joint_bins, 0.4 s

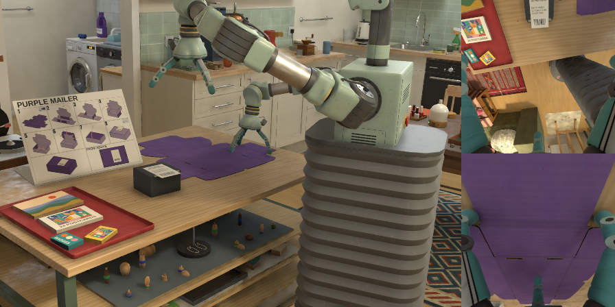R joints 75 50 -89 64 -110 85 37, 577 -399 900, 5 16 -99, -66 75 9, 142, tips 0 -99 134, 83 49 137, -80 46 139. L joints 125 38 -103 84 -109 127 -89, 510 244 1269, 0 0 -100, 0 -100 0, 142, tips 0 109 127, 94 -54 130, -94 -54 130. Torso joints 443. Base. Camera -227 1686 1587, 37 -88 -30, -92 -39 3

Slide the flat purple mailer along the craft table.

121 159 129 173 124 121 144 255 128 131 130 126 127 129 130 127 129 128 128 128 127 128 128 127 255 128 128 128 128 128 128 128 128 128 128 128 128 128
